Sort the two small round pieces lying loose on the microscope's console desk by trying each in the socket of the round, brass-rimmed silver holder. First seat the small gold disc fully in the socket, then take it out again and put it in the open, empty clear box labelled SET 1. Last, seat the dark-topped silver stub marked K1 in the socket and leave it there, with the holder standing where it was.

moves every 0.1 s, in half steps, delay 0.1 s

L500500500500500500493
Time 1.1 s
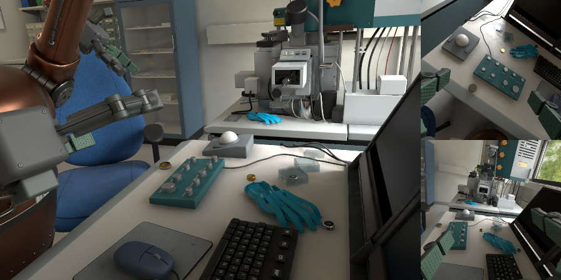C520 R467528356549507587580456458138e372563252 L439530490567573489497487401138e446453433

L513506500500504500500
L534514500502508499482
L563528500502516499500
L587540501504522499470
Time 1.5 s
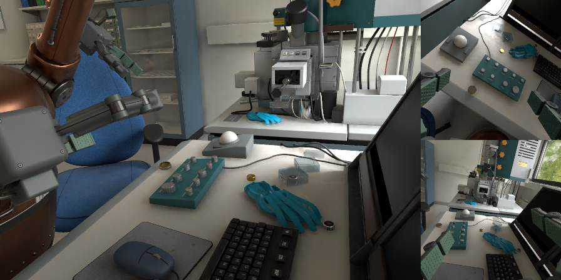C520 R467528356549507587580456458138e372563252 L442531489567573487494488401138e447453433

L604548500504528499500
L616552497505530497460
L617554493505530497461
L618554489506530495460
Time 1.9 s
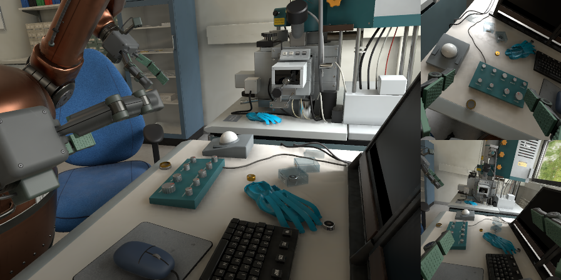C520 R467528356549507587580456458138e372563252 L460540489564573478478490403123e454459432

L617556485506530495465e537538488
L615556478506530495462e533538487
L612558473505530497500
L610560466505530497468
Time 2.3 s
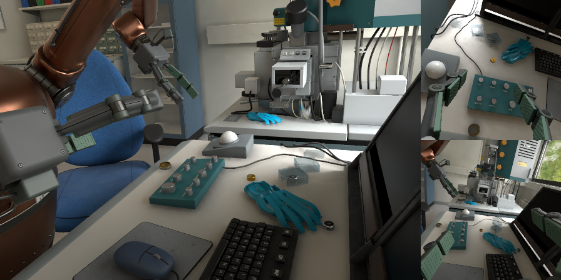C520 R467528356549507587580456458138e372563252 L480549487561573469461493408087e461466431

L608562459505530497500
L604562452506530495474
L600562444506530495500
L595564439506530495481
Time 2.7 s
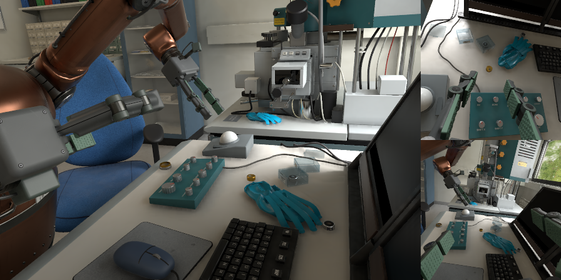C520 R467528356549507587580456458138e372563252 L498560480555574460445496417050e467475427

L589572439505530497500
L582580441505528497500
L572592448505522497500e529558488
L559602457e530564490
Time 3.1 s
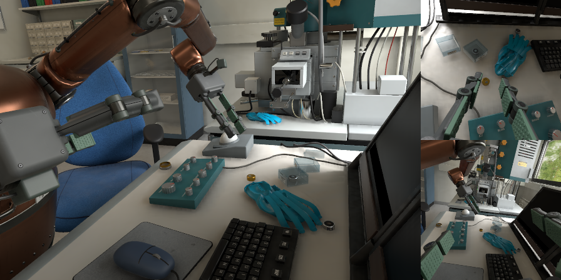C520 R467528356549507587580456458138e372563252 L513572469548574453432499427036e472484423

L543600469e529560494
L527590479
L514564488
L506532495
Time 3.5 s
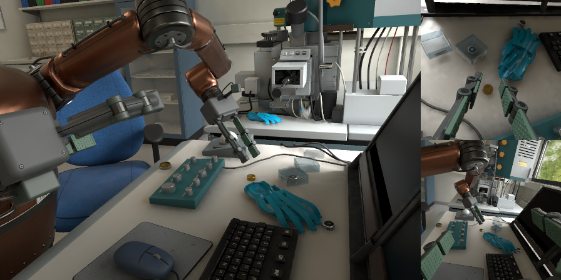C520 R467528356549507587580457458138e372564252 L520589464547574452429500430036e477495422

hold
L500502500
hold
hold
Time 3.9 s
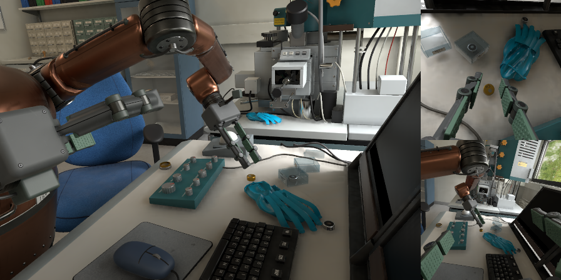C520 R467528356549507587580456458138e373563252 L521591464547574452429500430036e478497422

L499514496
L500528492
L500540492
L501538496
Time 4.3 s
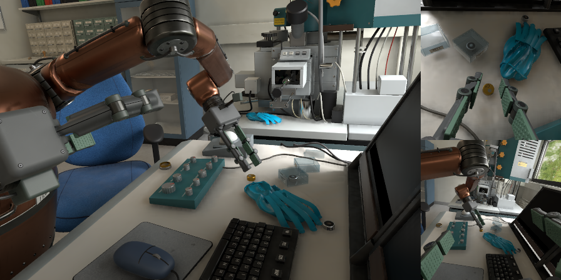C520 R467528356549507587580456458138e373563252 L521594463547574452429500430036e478498421

L501528498
L500518500
hold
L499504502
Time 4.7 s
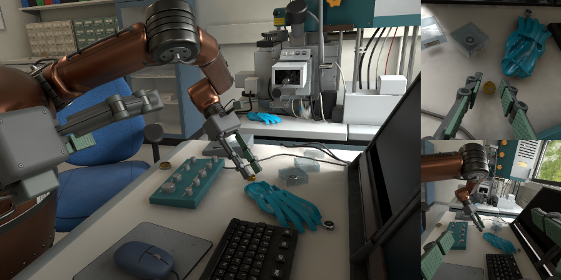C520 R467528356549507587580456458138e373563252 L521599462547574452429500430036e480502422

hold
hold
hold
L498498499500500500476
hold
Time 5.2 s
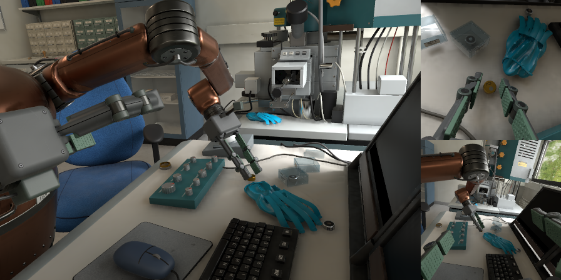C520 R467528356549507587580456458138e373564252 L521599462547574453429500430036e480503422

hold
hold
hold
hold
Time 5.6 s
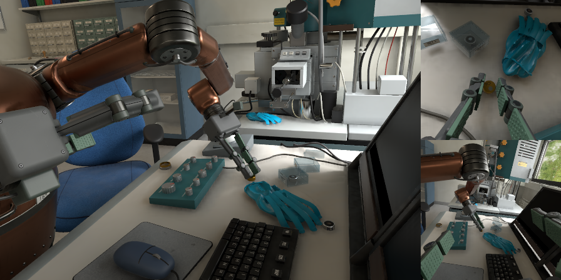C520 R467528356549507587580456458138e373564252 L521599462547574453429500430024e480502422

hold
hold
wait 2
L500476500
L499450502
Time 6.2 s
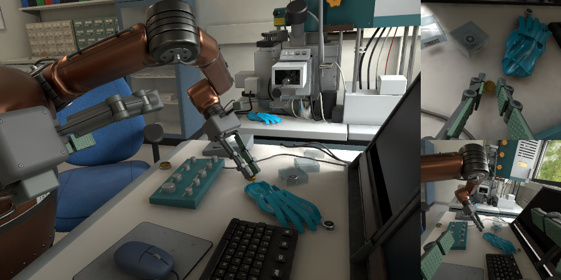C520 R467528356549507587580456458138e373564252 L521599462547574453429500430023e480502422

L494416505
L483398507
L458402521e472436504
L429422535e479440521
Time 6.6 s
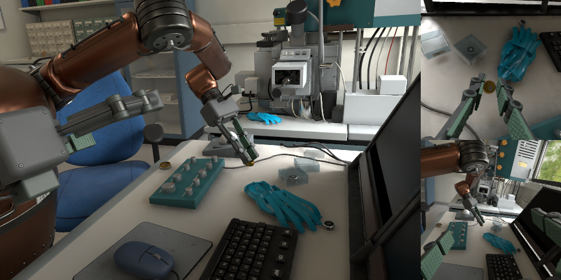C520 R467528356549507587580456458138e373564252 L519586463547574453429501429023e476495420

L404454549498502499500
L392478555
L385494557
L384500559499502502500e518490580
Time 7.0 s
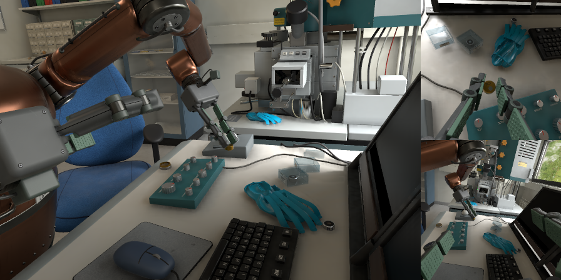C520 R467528356549507587580456458138e372563252 L504578471548574452429501430023e474487425

L382500559e506470598
R498498501 L382502561e500464613
L382502559e499474616
L382502559e488470624
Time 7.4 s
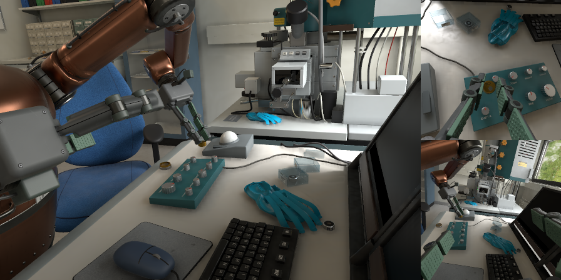C520 R467528356549507587580456458138e372563252 L484578481547574452428500430023e476483441

L382502559e483476628
L382504559e482488630
L384514559500502500500e488508630
L392526555e489524628
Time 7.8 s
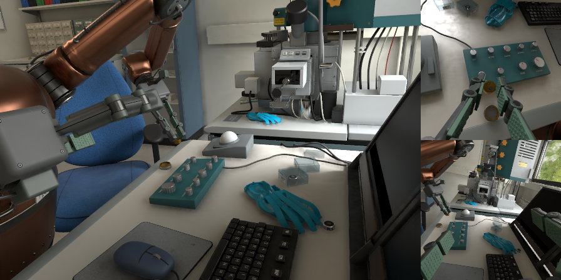C520 R467528356549507587580456458138e372563252 L464578491547574452428500430023e474479462

L413540545e489530614
L438544532501502502500e486528588
L466534517e493522550
hold
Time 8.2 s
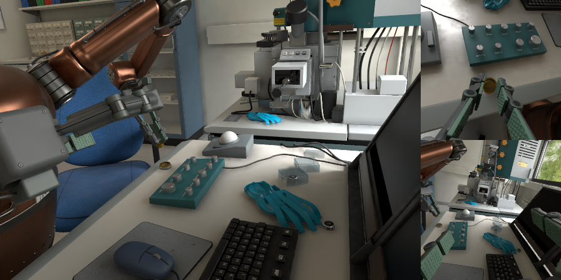C520 R467528356549507587580456458138e372563252 L450584498547574451428500431023e471483483

hold
hold
hold
L507510490
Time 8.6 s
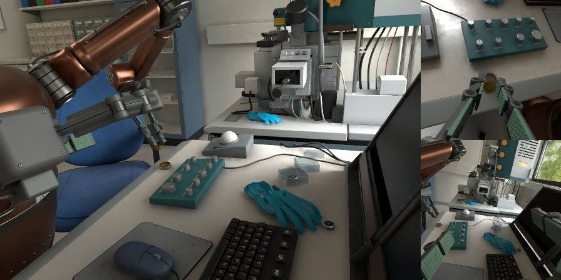C520 R467528356549507587580456458138e372563252 L449586499546574452427500431023e471485485

L517520478
L527530466
L527534464
L523536471
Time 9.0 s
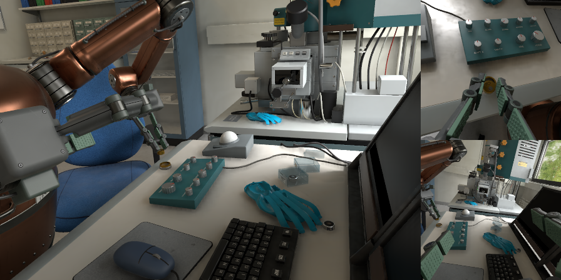C520 R467528356549507587580456458138e372563252 L452589495546574452428500431023e472485483

L514536481
L507530492
L501524496
L501518498
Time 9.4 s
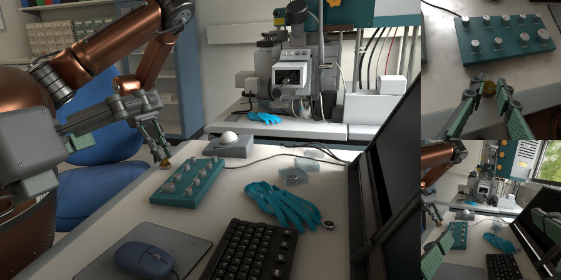C520 R467528356549507587580456458138e372563252 L455595492546574452428500431023e473487483

L500516500
hold
hold
hold
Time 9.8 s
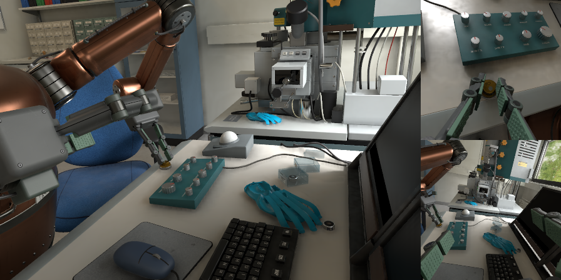C520 R467528356549507587580456458138e372563252 L455597492546574451428500431023e473488485

L500502500500500500510
L500498500500500500508
hold
hold
hold
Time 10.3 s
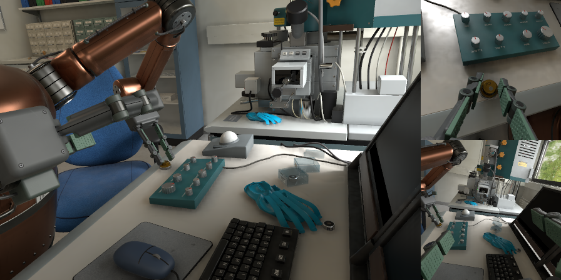C520 R467528356549507587580456458138e372563252 L455597492546574451428500431031e473488485

hold
hold
L498498499500500500480
hold
hold
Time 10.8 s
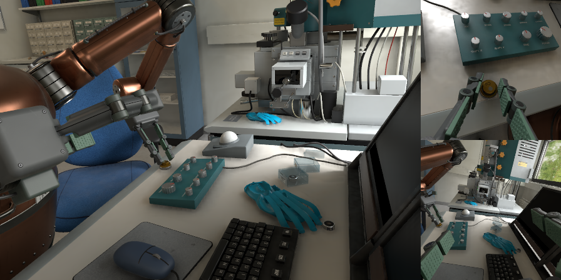C520 R467528356549507587580456458138e372563252 L455597492546574451428500431030e473488484

L500500500
hold
hold
hold
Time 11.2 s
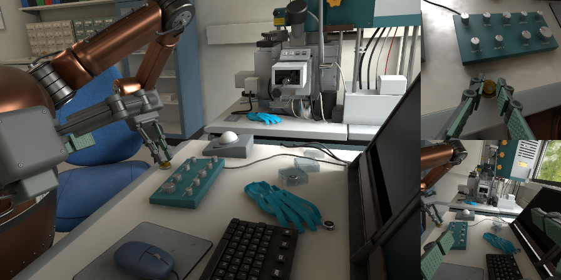C520 R467528356549507587580456458138e372563252 L455597491546574451428500431024e473488484

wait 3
L499492502
L499480502
L500458500
L504438499
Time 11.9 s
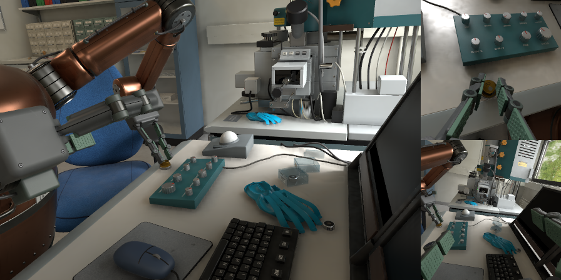C520 R467528356549507587580456458138e372563252 L455596492546574451428500431023e473487484

L523418499
L547410497
L580426497
L606454494
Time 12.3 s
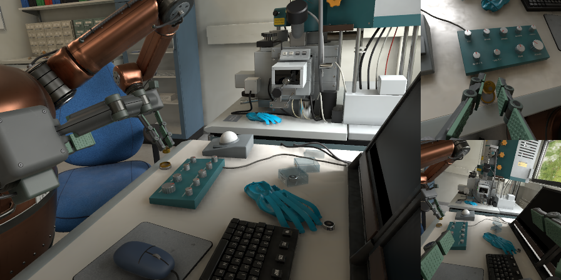C520 R467528356549507587580456458138e372563252 L458584492546575452428500431023e473481472

L625480495
L631492493
L633496494
L633498494e504504453
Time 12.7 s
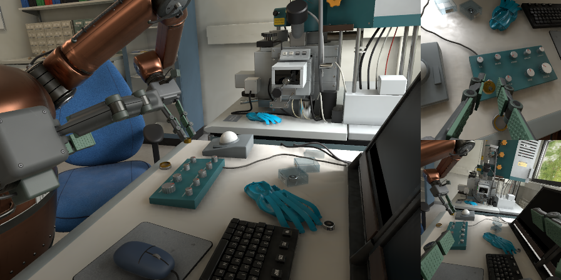C520 R467528356549507587580456458138e372563252 L477578491545575451427499432023e474479457

L633500496501498498500
L633500496
L633500496
L633500494
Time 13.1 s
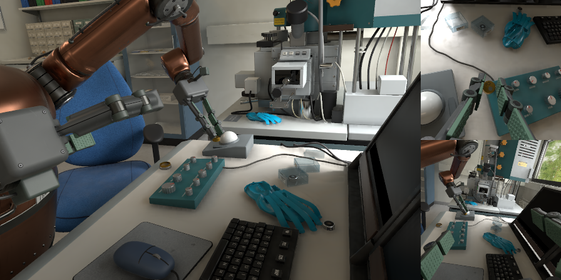C520 R467528356549507587580456458138e372563252 L500578490545574451427499431023e475480450

L633500494e514524489
L633500496e514524496
L633500496e516530501
L633504496e519536506
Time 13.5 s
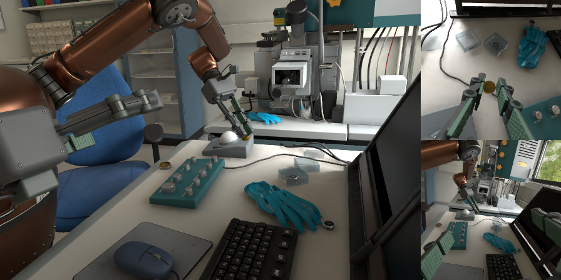C520 R467528356549507587580456458138e372563252 L520578489545575451427499432023e477485448

L630514497501496498500e524546511
L624524497e526552518
L599534498e524552518
L571542500e524560509
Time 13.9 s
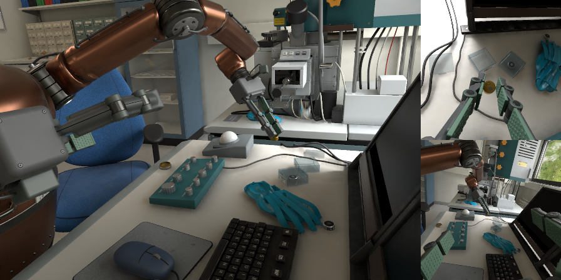C520 R467528356549507587580456458138e372563252 L544579488545575451428499431023e481492449

L539536501
hold
hold
hold
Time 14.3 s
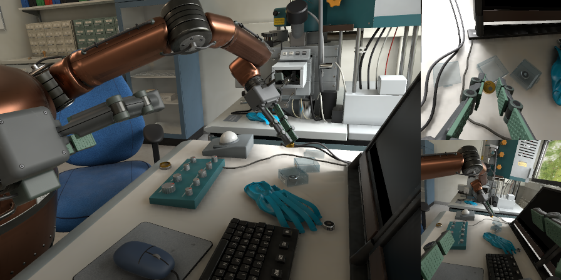C520 R467528356549507587580456458138e372563252 L554585487546574452428500430023e484500450

hold
hold
L513506483e506522479
L530514463e510538461
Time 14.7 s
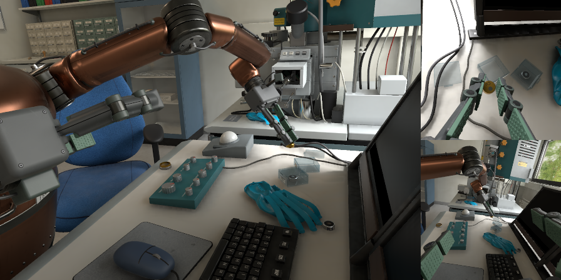C520 R467528356549507587580456458138e372563252 L554585488547574452428500430023e485500450

L546524443e509538457
L550530438e507542454
L540536449e510552461
L527544464501498498500
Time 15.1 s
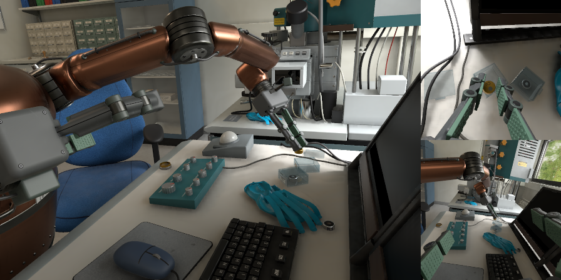C520 R467528356549507587580456458138e372563252 L560589480546575452428500430023e486506444

L516544482
L506536493
L501526498
L498520499e503520497
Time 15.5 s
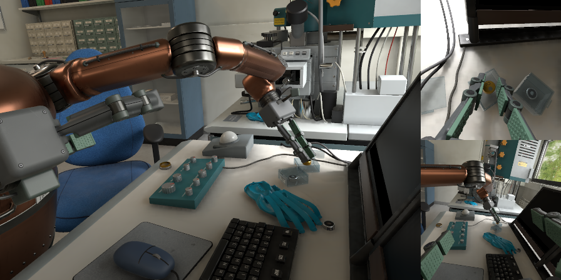C520 R467528356549507587580456458138e372563252 L564596475547574453429500430023e487513440

Le504522495
L500506500
hold
hold
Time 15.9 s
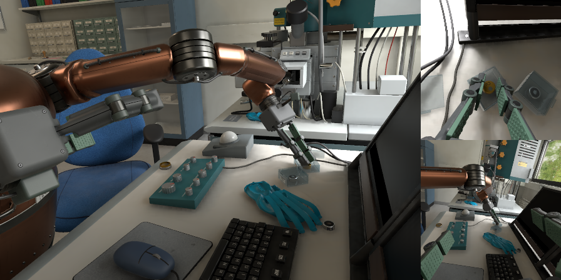C520 R467528356549507587580456458138e372563252 L564598475547574452429500430023e488516440

hold
L500500500500500500510
L500498500500500500503
hold
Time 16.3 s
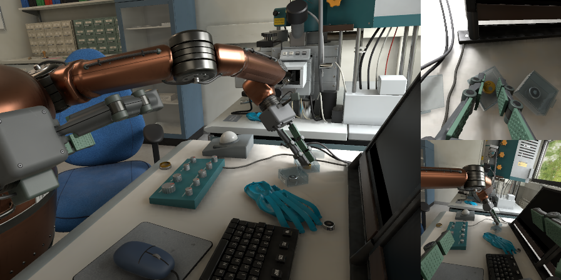C520 R467528356549507587580456458138e372563252 L564599475547574452429500430027e488517440

hold
hold
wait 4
R501500490 L499490502
R501498475 L499480502
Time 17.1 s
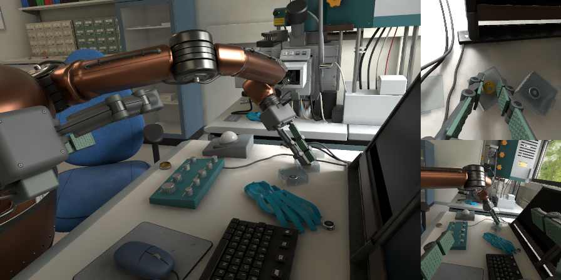C520 R467528356549507587580456458138e372563252 L564598475547574452429500430027e488517440

R504498459 L498466501
R503500447 L499452498
R506500439 L497428489e488452486
R507500435 L497408474500500500503
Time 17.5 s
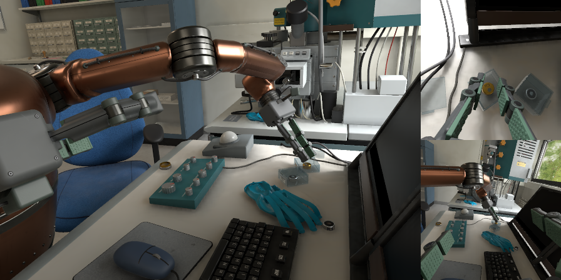C520 R468528350549507587580456458138e370565252 L564594475547574452429500430027e487514439

R505498435 L492412441500496500500
R505498435 L486432406500492500500
R507500435 L483462376498490499500e453458386
R506500437 L482482363498488499500e445470377
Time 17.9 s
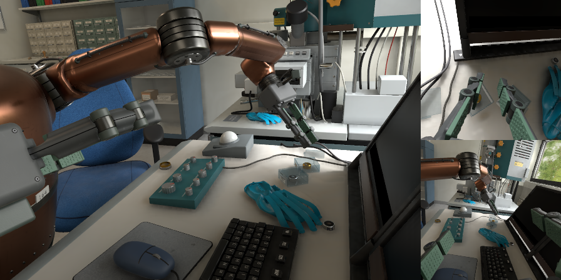C520 R469528339549507587580456458138e366567252 L563580467548574453430500428030e483504430

R505498447 L479494360498488499500e438480377
R504500459 L479498360500488500504e432484379
R504500474 L480500358500488500500
L480500358500488500505
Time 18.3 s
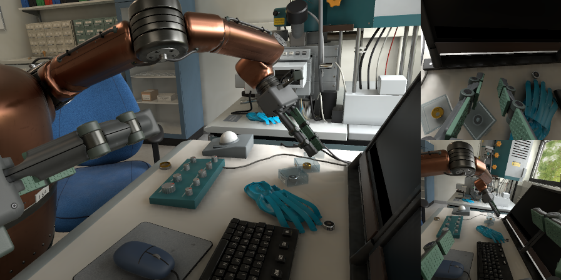C520 R470528330549507587580456458138e365567252 L560578444552573457436500423030e473500409

L480502358500486500500e415530381
R498498501 L479508362498488499500e414542389
L481534369498490499500e424550406
L483556382498492499500e438548429
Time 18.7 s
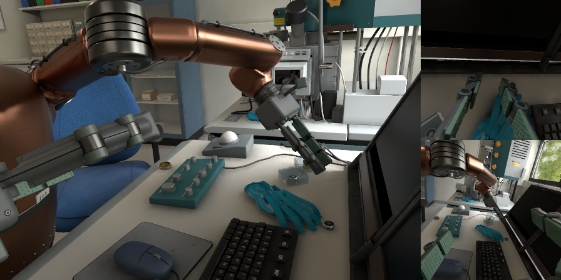C520 R470527328549507587580456458138e364567252 L556578419556573461442501419035e459503389

L488572415
L491572445
L495550474
hold
